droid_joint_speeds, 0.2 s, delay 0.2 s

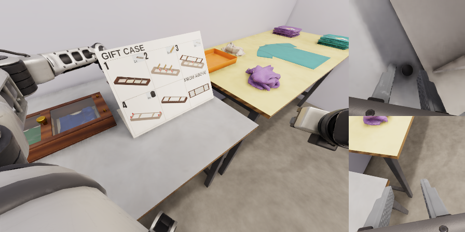R joints 117 40 -123 125 45 -66 -79, 499 -144 141, 75 0 -66, 0 -100 0, 42. L joints 72 71 -81 61 -63 73 -79, 481 482 31, 22 -42 -88, -89 -46 0, 33. Torso joints 322. Base. Head 30 45. Camera 111 41 418, 61 35 -71, 50 -87 0

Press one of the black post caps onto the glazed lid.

[0.00, 0.00, 0.00, 0.00, 0.00, 0.00, 0.00, 0.61, -0.05, -0.04, -0.01, -0.01, 0.01, -0.06, 0.00, 0.70, 0.000, 0.000, 0.000, 0.00, 0.00, 0.00]
